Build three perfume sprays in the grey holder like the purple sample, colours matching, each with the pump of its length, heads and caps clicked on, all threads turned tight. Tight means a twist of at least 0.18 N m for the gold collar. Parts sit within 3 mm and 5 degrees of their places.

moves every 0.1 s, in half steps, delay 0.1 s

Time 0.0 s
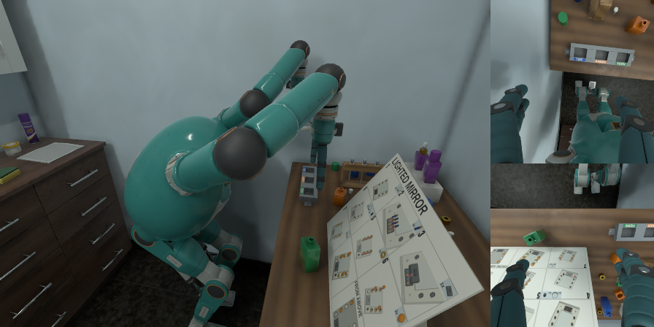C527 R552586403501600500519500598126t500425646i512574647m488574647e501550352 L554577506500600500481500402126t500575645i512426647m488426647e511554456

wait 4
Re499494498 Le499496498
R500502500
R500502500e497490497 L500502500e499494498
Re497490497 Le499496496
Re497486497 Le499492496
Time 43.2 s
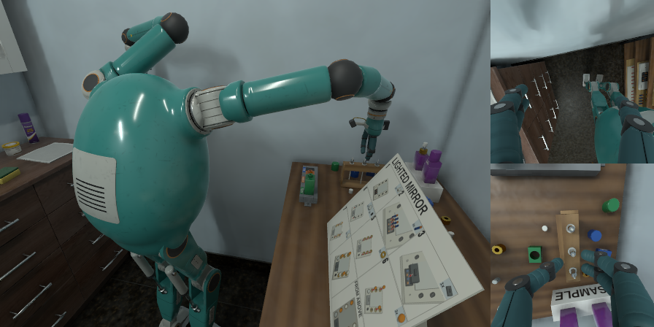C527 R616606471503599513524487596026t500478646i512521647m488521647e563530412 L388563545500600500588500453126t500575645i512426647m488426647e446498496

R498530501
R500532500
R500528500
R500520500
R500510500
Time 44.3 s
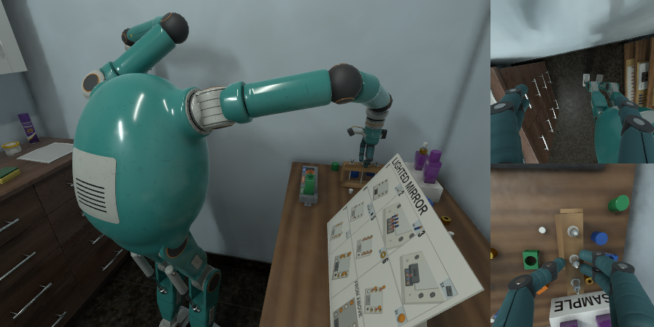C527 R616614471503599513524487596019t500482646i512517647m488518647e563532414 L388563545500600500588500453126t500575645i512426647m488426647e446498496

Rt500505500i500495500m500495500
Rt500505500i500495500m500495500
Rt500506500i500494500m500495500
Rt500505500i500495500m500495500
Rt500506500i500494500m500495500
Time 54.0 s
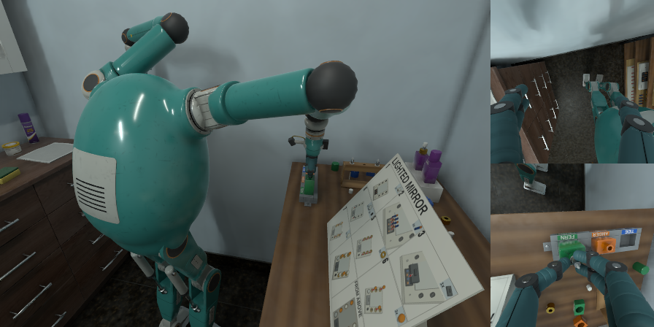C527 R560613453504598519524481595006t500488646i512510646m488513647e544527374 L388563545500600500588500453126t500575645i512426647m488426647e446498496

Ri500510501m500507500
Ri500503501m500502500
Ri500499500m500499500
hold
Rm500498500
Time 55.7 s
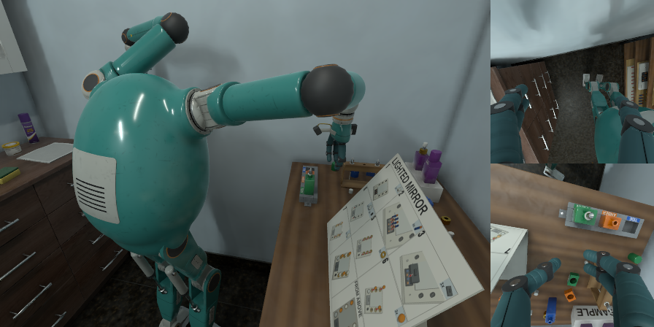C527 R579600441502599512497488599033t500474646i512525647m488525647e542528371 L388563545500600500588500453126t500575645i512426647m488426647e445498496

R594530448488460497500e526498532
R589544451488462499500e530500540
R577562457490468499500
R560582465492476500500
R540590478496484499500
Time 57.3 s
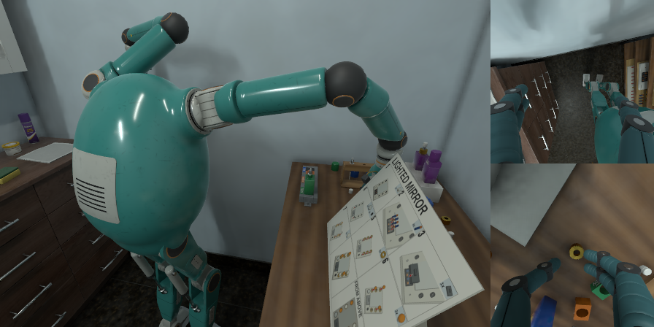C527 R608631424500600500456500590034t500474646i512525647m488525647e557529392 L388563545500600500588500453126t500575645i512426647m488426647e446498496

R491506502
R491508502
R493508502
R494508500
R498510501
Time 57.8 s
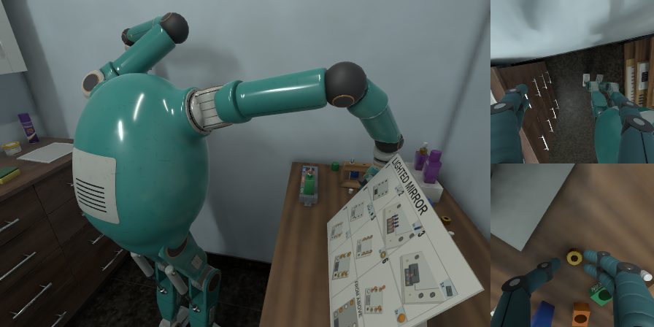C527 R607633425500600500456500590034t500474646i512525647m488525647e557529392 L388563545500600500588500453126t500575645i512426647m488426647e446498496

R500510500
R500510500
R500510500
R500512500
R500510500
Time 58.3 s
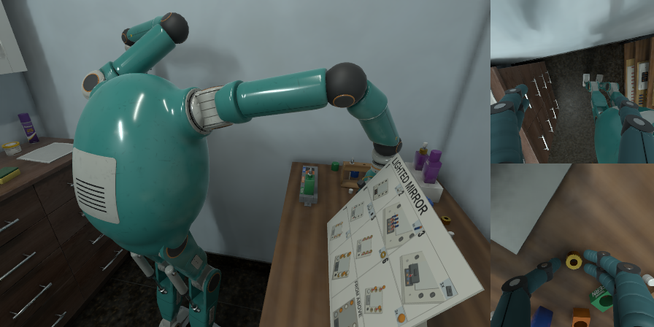C527 R606636425500600500456500590034t500474646i512525647m488525647e557529394 L388563545500600500588500453126t500575645i512426647m488426647e446498496

R500508500
R500506500
R500506500
R500506500
R500500500
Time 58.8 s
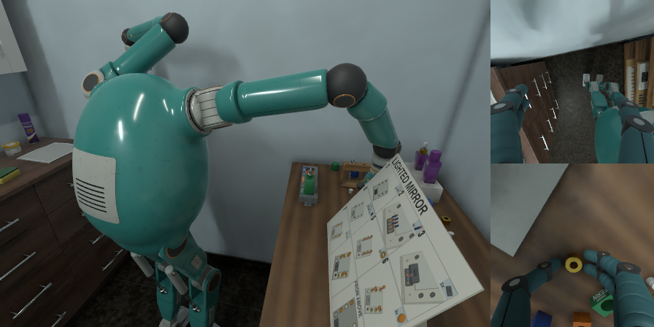C527 R606638425500600500456500590034t500474646i512525647m488525647e558530395 L388563545500600500588500453126t500575645i512426647m488426647e446498496

hold
hold
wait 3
R500498500
R500496500t500505500i500496500m500496500
Ri500495500m500495500
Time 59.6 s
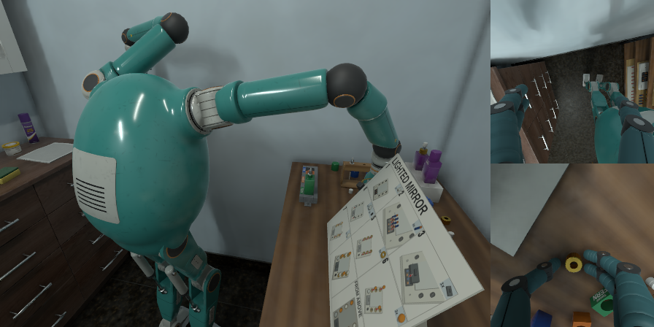C527 R606638425500600500456500590034t500474646i512525647m488525647e558530395 L388563545500600500588500453126t500575645i512426647m488426647e446498496

Rt500505500i500495500m500495500
Rt500505500i500495500m500495500
Rt500505500i500495500m500495500
Rt500502500i500499500m500499500
Rt500506498i500496499m500495499
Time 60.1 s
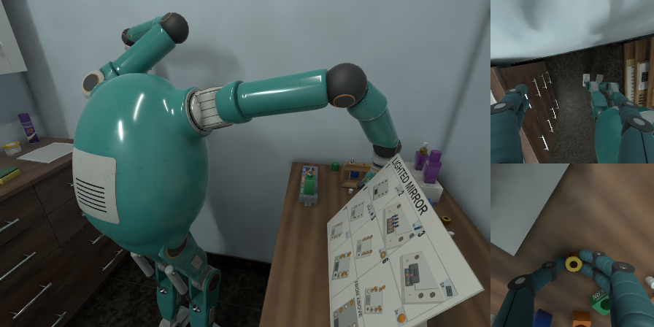C527 R606637425500600500456500590020t500481646i512518647m488518647e558530395 L388563545500600500588500453126t500575645i512426647m488426647e446498496

Rt500510496i500493497m500492497
Rt500513494i500490496m500489496
Rt500511495
Rt500512496i500490497
Rt500511496
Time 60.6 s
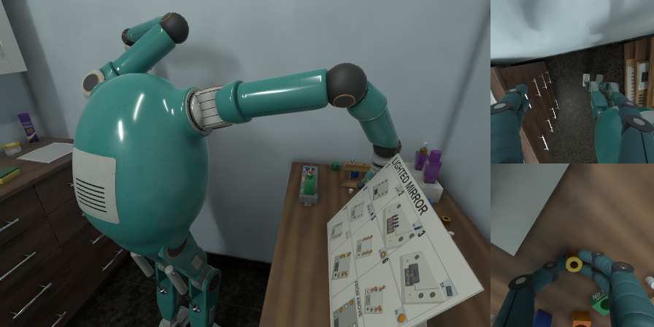C527 R606637425500600500456500590016t500483644i512517646m488517646e558530395 L388563545500600500588500453126t500575645i512426647m488426647e446498496

hold
R500498500i500491497
R498482499
R494464500
R473448501
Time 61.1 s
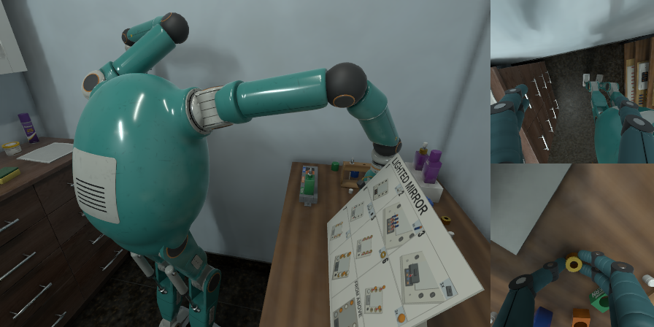C527 R606635425500600500456500590016t500483645i512516646m488517646e557530394 L388563545500600500588500453126t500575645i512426647m488426647e446498496

R446442501500496500500
R420446510500472500500e458480436
R406458523499444502500e464482452
R415460534499420502500e474490468
R434454543499406502500e483498479
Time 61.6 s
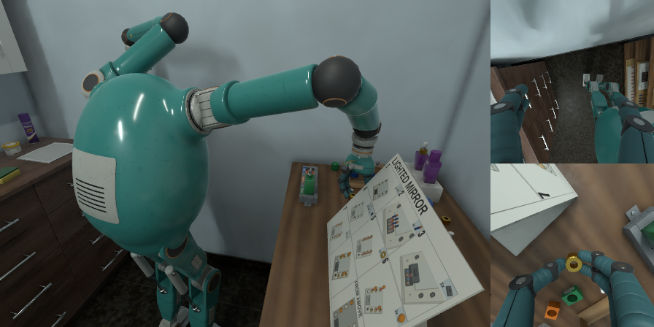C527 R588622428500600500433500574016t500483645i512516646m488517646e548525379 L388563545500600500588500453126t500575645i512426647m488426647e446498496

R446450545499402502500e491500487
R451450546499402502500
R454450545502402501500
R454454545499402502500
R454452545499402502500
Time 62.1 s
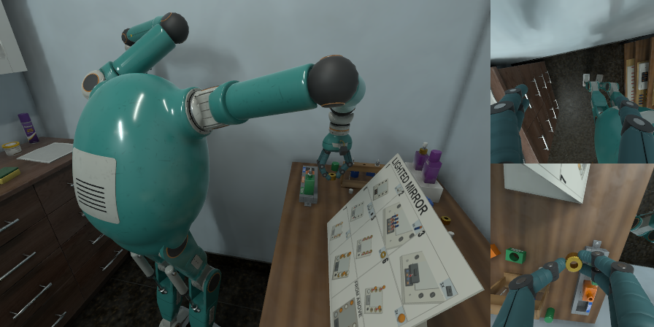C527 R574608440501600500400501493016t500483645i512516646m488517646e545525376 L388563545500600500588500453126t500575645i512426647m488426647e446498496

R454450545499400502500
R454450545502400501500e511506513
R456458544502404501500e515506521
R462490537499416502500e518502526
R471524529499434502500
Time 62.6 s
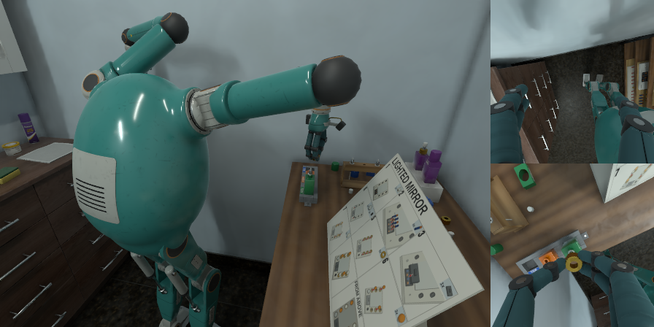C527 R562596453501600500444501417016t500483645i512516646m488517646e548525379 L388563545500600500588500453126t500575645i512426647m488426647e446498496

R482542518500462500500
R494540507502486501500
R498526499
hold
hold
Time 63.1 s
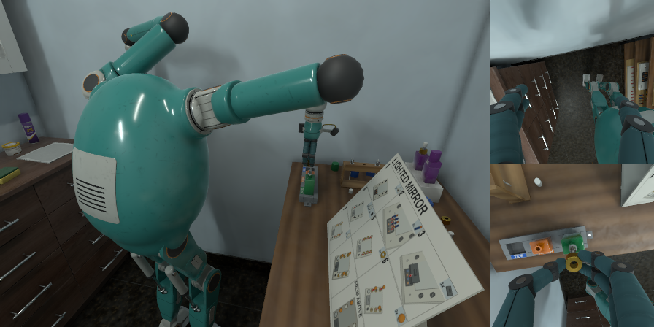C527 R559604456500600500465500406016t500483645i512516646m488517646e551525384 L388563545500600500588500453126t500575645i512426647m488426647e446498496

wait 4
R502502501
R506504500
R509506498
R509506498
R507508498
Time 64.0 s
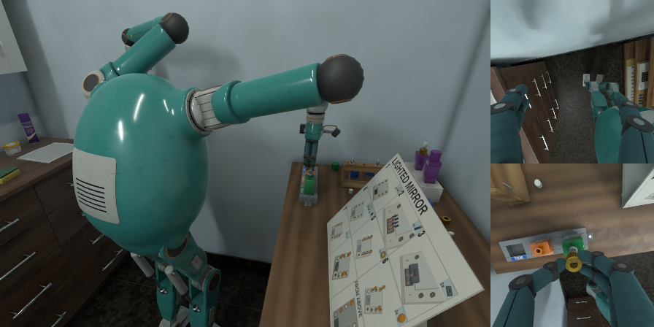C527 R560605455500600500465500406016t500483645i512516646m488517646e551525384 L388563545500600500588500453126t500575645i512426647m488426647e446498496

R502510499
R501512498
R500512500
R500510500
R500510500
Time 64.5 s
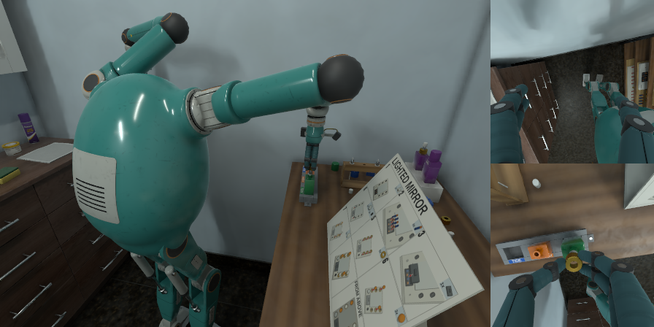C527 R561608455500600500465500406016t500483645i512516646m488517646e551525385 L388563545500600500588500453126t500575645i512426647m488426647e446498496

R500512500
R500512500
R500512500
R500512500
R500510500
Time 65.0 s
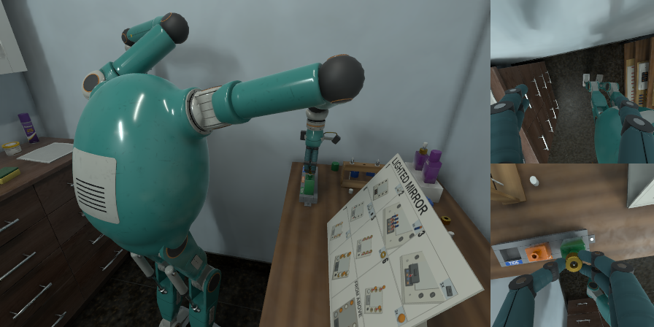C527 R561611455500600500465500406016t500483645i512516646m488517646e552525386 L388563545500600500588500453126t500575645i512426647m488426647e446498496

R500510500
R500510500
R500510500
R500508500
R500500500
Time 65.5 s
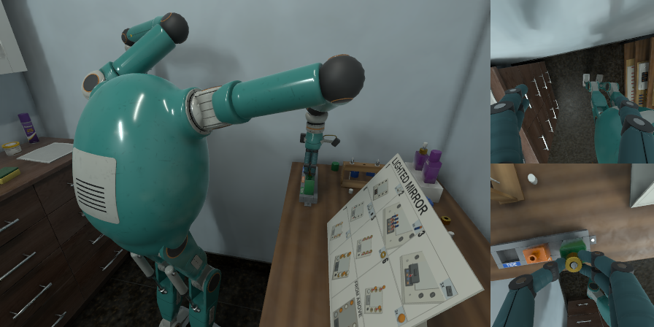C527 R561613455500600500465500406016t500483645i512516646m488517646e553525387 L388563545500600500588500453126t500575645i512426647m488426647e446498496

hold
hold
hold
hold
hold
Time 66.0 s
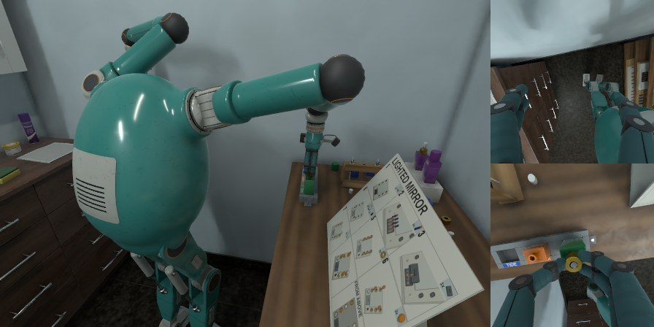C527 R561613455500600500465500406016t500483645i512516646m488517646e553525387 L388563545500600500588500453126t500575645i512426647m488426647e446498496

R500500500500504500500t500513495i500491497m500489496
R501500498500522500500i500490497
R502502499500542500500m500488496
R502502501500562500500
R501500502498578499500
R501500502498586499500
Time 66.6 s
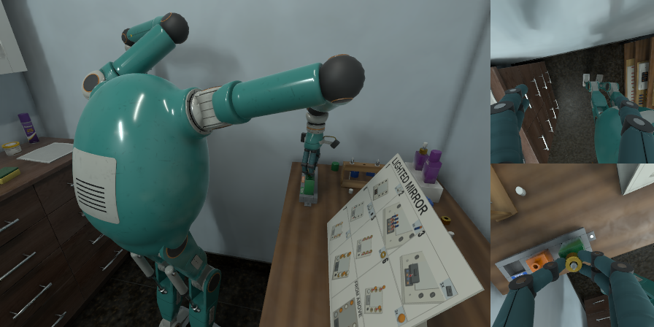C527 R561613455500600500440500420016t500483645i512516646m488517646e553525387 L388563545500600500588500453126t500575645i512426647m488426647e446498496

R500502500500590500500
R498502499500592500500
R499502498500592500500
R499504498500592500500
R501502498500592500500
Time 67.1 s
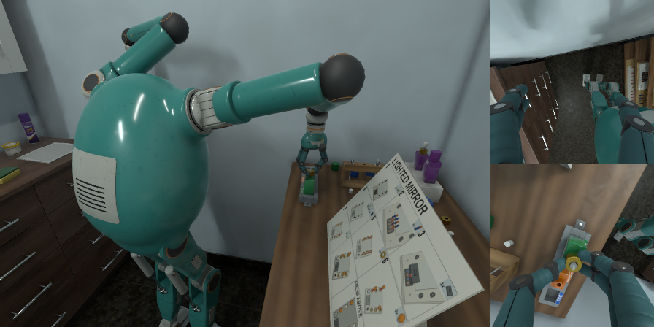C527 R561614455500600500401500489016t500483645i512516646m488517646e553525387 L388563545500600500588500453126t500575645i512426647m488426647e446498496

R501502496500592500500
R501502496498592499500
R502502499498592499500
R502502501500592500500
R502502501500594500500
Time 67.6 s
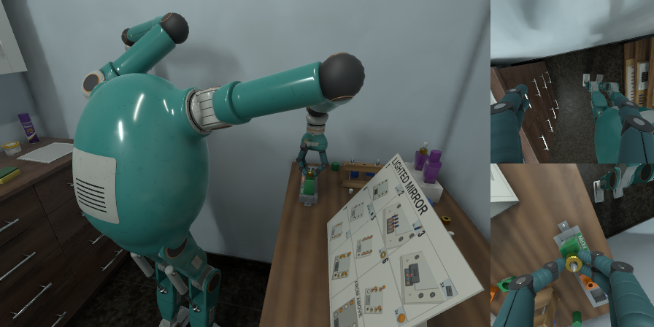C527 R561614454500600500426500567016t500483645i512516646m488517646e553524387 L388563545500600500588500453126t500575645i512426647m488426647e446498496

R502504501500592500500
R499502502498592499500
R499502502498592499500
R498502501501592498500
R498502501501592498500
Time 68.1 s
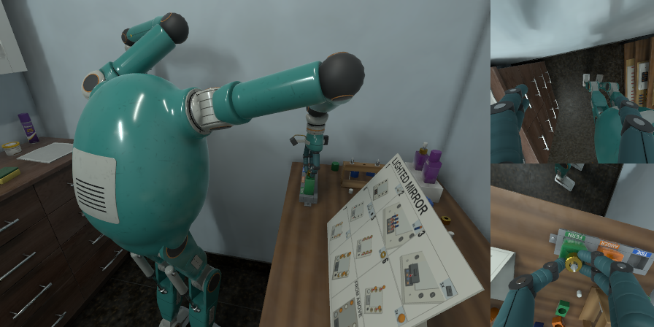C527 R561614455500600500502500600016t500483645i512516646m488516646e553524387 L388563545500600500588500453126t500575645i512426647m488426647e446498496

R496502499500592500500
R496502499500592500500
R499502498500592500500
R501502498500594500500
R502500499500592500500
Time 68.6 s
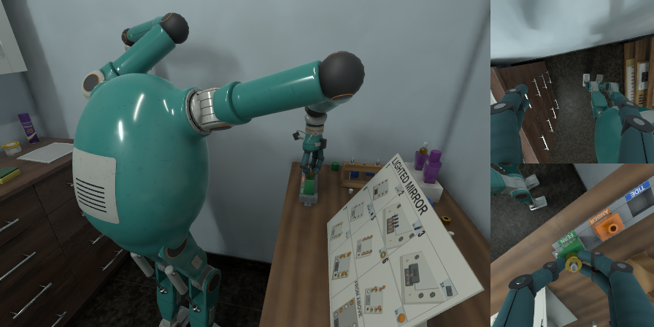C527 R560615454500600500576500565016t500483645i512516646m488516646e552524387 L388563545500600500588500453126t500575645i512426647m488426647e446498496

R502502501500592500500
R502502501500592500500
R501502502500592500500
R501502502500592500500
R499502502500592500500
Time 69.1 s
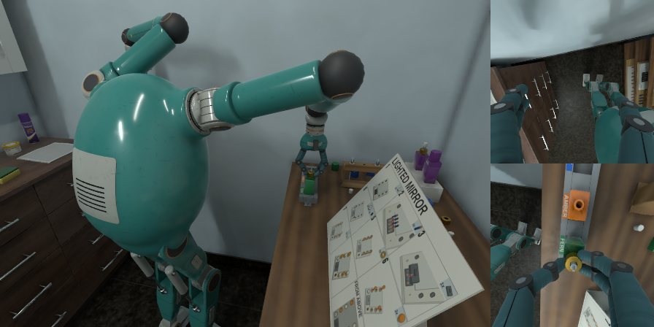C527 R561615455500600500599500485016t500483645i512516646m488516646e552523387 L388563545500600500588500453126t500575645i512426647m488426647e446498496

R499502504498592499500
R499502502498592499500
R502500501500588500500
R502500501500578500500
R502502501501562498500
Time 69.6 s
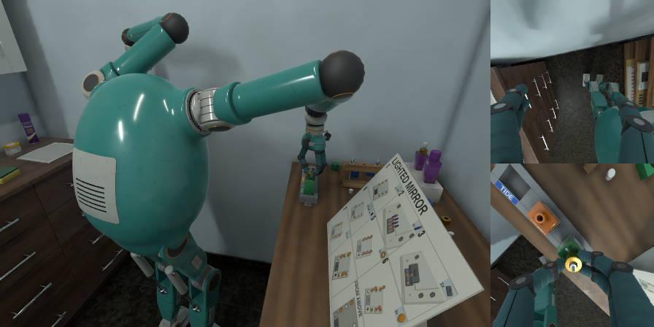C527 R560615455500600500555500417016t500483645i512516646m488517646e553523388 L388563545500600500588500453126t500575645i512426647m488426647e446498496

R500502500501542498500
hold
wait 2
Rt500507497i500495498m500494498
Rt500501500i500499500m500499500
Rt500498500i500502500m500502500
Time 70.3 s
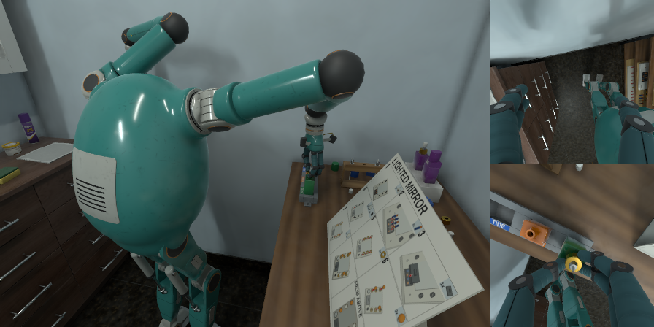C527 R561615455500600500527500404018t500482645i512516646m488517646e553523388 L388563545500600500588500453126t500575645i512426647m488426647e446498496

Rt500497500i500503500m500503500
Rt500497500i500503500m500503500
hold
Ri500502500
Rt500499500i500502500m500501500
R500500500500490500500t500499500
R500500500499472502500t500499500m500501500
R500500500499450502500
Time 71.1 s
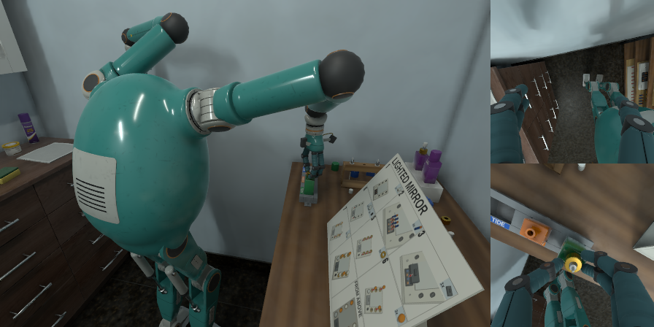C527 R561615455500600500532500405025t500478645i512521646m488521646e553523388 L388563545500600500588500453126t500575645i512426647m488426647e446498496

R500500500500430500500
R500500500500414500500
R498500499500402500500
R499500498500396500500
R501500498502394501500
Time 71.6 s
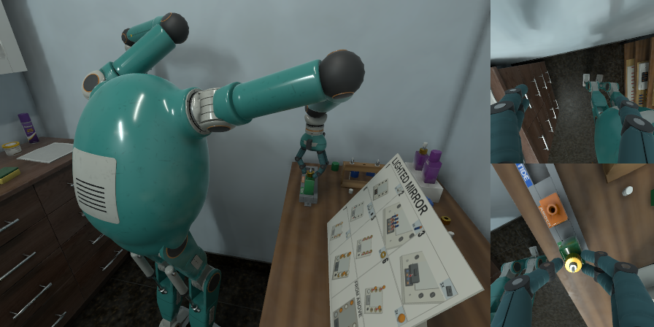C527 R560615455500600500587500451026t500478645i512521646m488521646e553523388 L388563545500600500588500453126t500575645i512426647m488426647e446498496

R501500498502394501500
R501500498500394500500
R501500498500392500500
R501500498500392500500
R502500501500394500500
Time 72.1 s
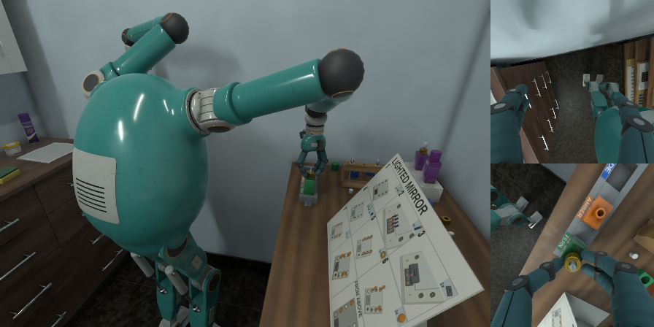C527 R560615454500600500589500546026t500478645i512521646m488521646e552523388 L388563545500600500588500453126t500575645i512426647m488426647e446498496

R502500501500392500500
R502500501499392502500
R502500499499394502500e501506496
R500500500500394500500
R501500502500392500500
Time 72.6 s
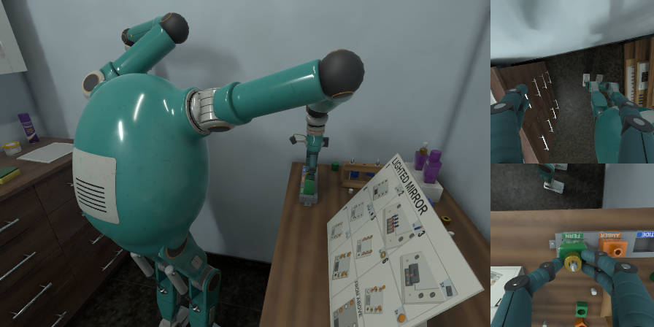C527 R561615454500600500511500599026t500478645i512521646m488521646e552523388 L388563545500600500588500453126t500575645i512426647m488426647e446498496

R502502501500392500500
R502500501500394500500
R500500500500394500500
R500500500500394500500
R501500502502392501500
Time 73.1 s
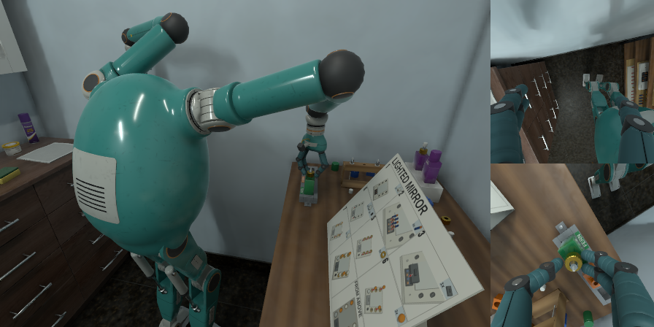C527 R561615455500600500423500564026t500478645i512521646m488521646e553523388 L388563545500600500588500453126t500575645i512426647m488426647e446498496

R501500502500392500500
R499500502500394500500
R499500502500394500500
R499500502500394500500
R500500500500392500500
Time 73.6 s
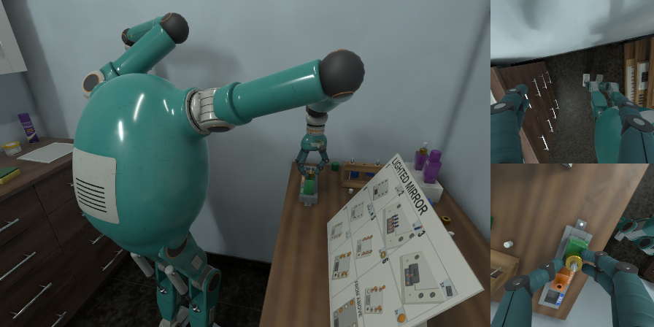C527 R561615455500600500404500472026t500478645i512521646m488521646e553523388 L388563545500600500588500453126t500575645i512426647m488426647e446498496

R498500499499396502500
R498500499499406502500
R498500501500422500500
R499500502500438500500
R500500500500458500500
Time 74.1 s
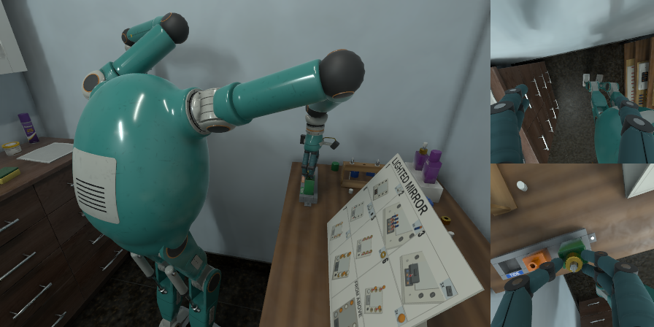C527 R561615455500600500457500410026t500478645i512521646m488521646e553523389 L388563545500600500588500453126t500575645i512426647m488426647e446498496

hold
hold
hold
Rt500505500i500496500m500496500
hold
Ri500496500m500496500
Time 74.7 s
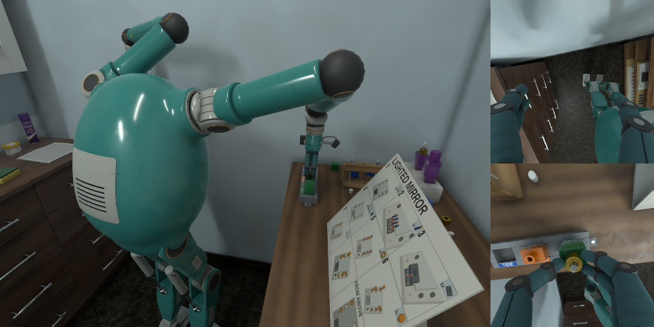C527 R561615455500600500469500405023t500480645i512520646m488520646e553523389 L388563545500600500588500453126t500575645i512426647m488426647e446498496

Rt500501500i500501500m500499500
Rt500505498i500497499m500496499
Rt500511495i500492497m500492497
Rt500514494i500489496m500489496
hold
R500500500500510500500t500513495i500490497m500489496
R500500500500528500500
R500498500500550500500
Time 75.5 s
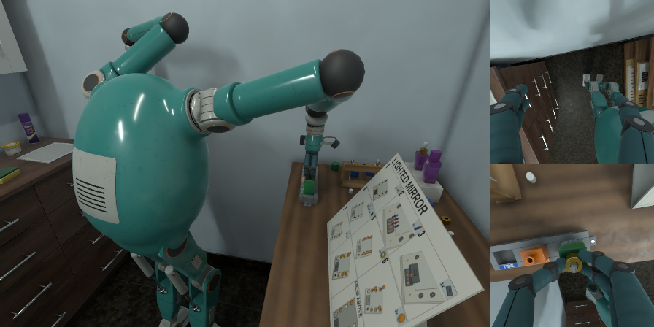C527 R561615455500600500463500407016t500484644i512517646m488518646e553523389 L388563545500600500588500453126t500575645i512426647m488426647e446498496

R502498501500570500500e500504494
R502500501500586500500
R502500501501598498500
R501500498501604498500
R500498500500606500500
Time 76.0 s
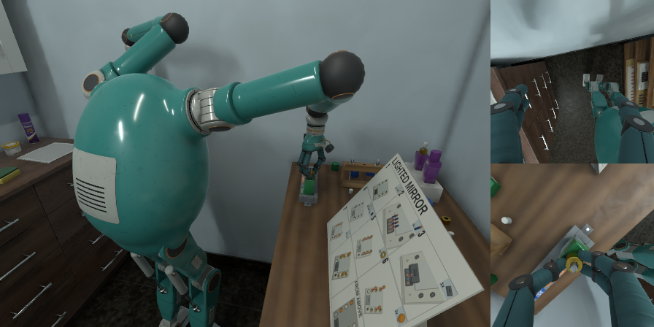C527 R561615455500600500410500456016t500484644i512517646m488518646e553524388 L388563545500600500588500453126t500575645i512426647m488426647e446498496

R500500500500606500500
R501500498500608500500
R501500498500608500500
R501500498500606500500
R500500500498606499500
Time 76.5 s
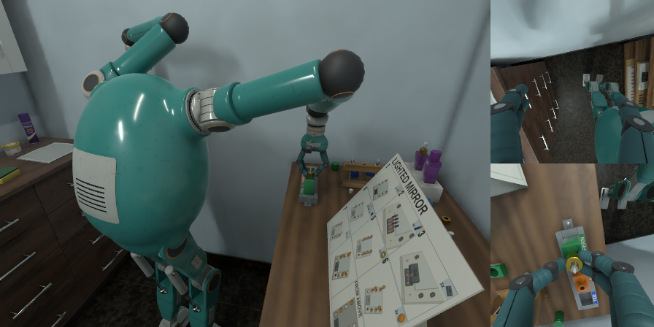C527 R561615455500600500413500550016t500484644i512517646m488517646e553523388 L388563545500600500588500453126t500575645i512426647m488426647e446498496

R498500499498606499500
R499500498500606500500
R499500498500608500500
R500500500500608500500
R500500500500608500500e501506496
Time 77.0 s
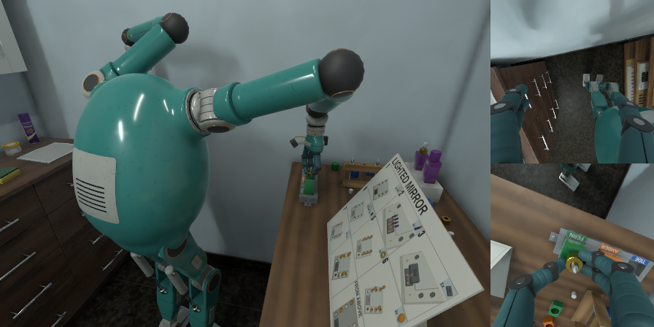C527 R561615454500600500493500600016t500484644i512517646m488518646e552523388 L388563545500600500588500453126t500575645i512426647m488426647e446498496

R498500499500606500500
R498500501499606498500
R498502499498606499500
R499500502500606500500
R499500502500608500500
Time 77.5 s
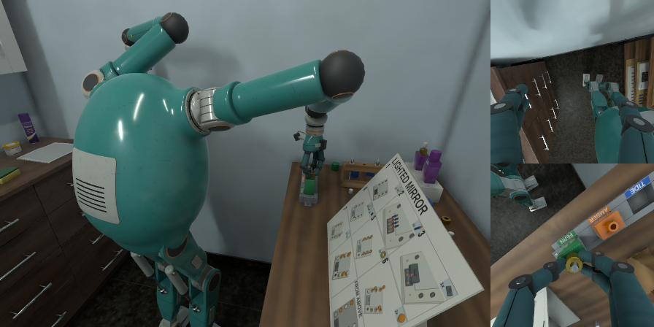C527 R561615454500600500579500561016t500484644i512517646m488517646e553523388 L388563545500600500588500453126t500575645i512426647m488426647e446498496

R500500500500608500500
R500500500500606500500
R499500502500606500500
R499500502498608499500
R499500502498608499500
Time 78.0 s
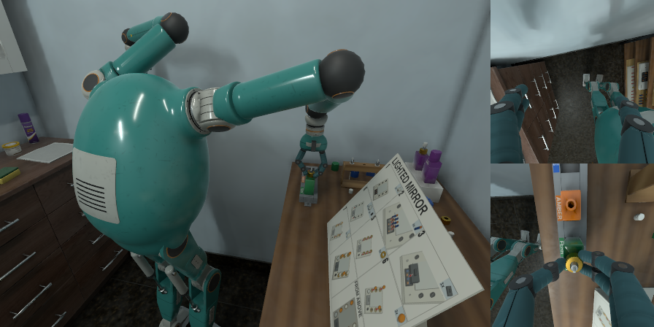C527 R560615455500600500595501468016t500484644i512517646m488517646e553523388 L388563545500600500588500453126t500575645i512426647m488426647e446498496

R499500502501602498500
R500500500501594498500
R500498500500580500500
R502498501500562500500
R501500502500540500500
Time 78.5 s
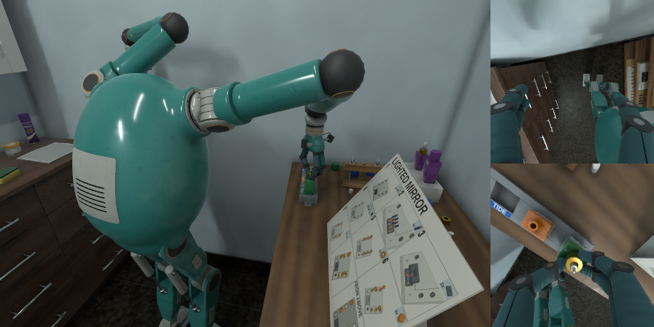C527 R560615455500600500539500408016t500484644i512517646m488518646e553523388 L388563545500600500588500453126t500575645i512426647m488426647e445498496

R500500500500518500500
hold
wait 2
Rt500506498i500495498m500494498
Rt500499500i500499500m500499500
Rt500499500i500502500m500502500
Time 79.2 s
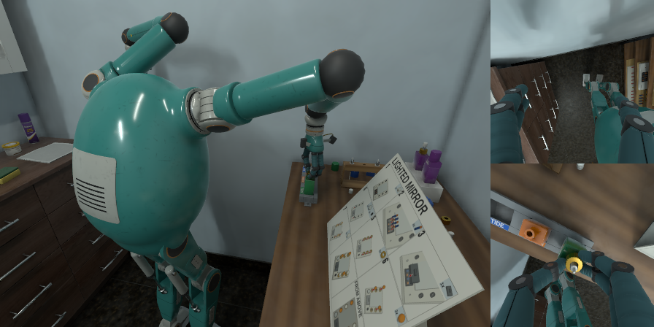C527 R561616455500600500528500404016t500483645i512517646m488518646e553523389 L388563545500600500588500453126t500575645i512426647m488426647e445498496

Rt500498500i500503500m500503500
hold
hold
hold
hold
R500500500500490500500
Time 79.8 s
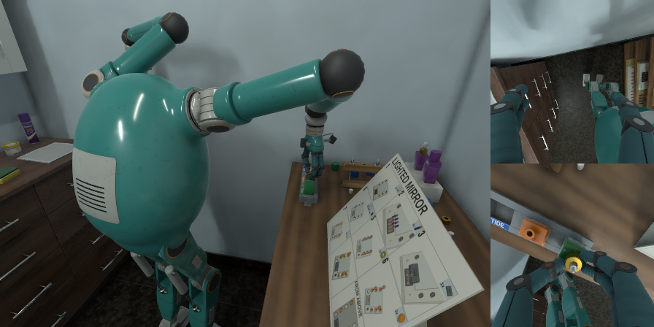C527 R561615455500600500528500404023t500480645i512520646m488521646e553523389 L388563545500600500588500453126t500575645i512426647m488426647e445498496

R500500500500472500500
R500500500500450500500m500499500
R500500500500430500500
R498500499500414500500
R498500499500402500500
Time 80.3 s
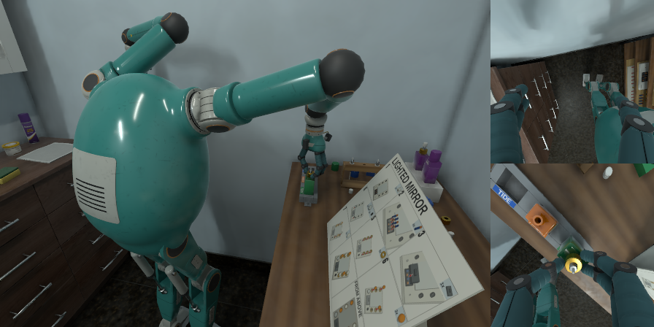C527 R561615455500600500565500424022t500480645i512520646m488520646e553523389 L388563545500600500588500453126t500575645i512426647m488426647e445498496

R501500498500396500500e499506496
R501500498499394502500
R500500500499394502500
R501500498500394500500
R501500498502394501500
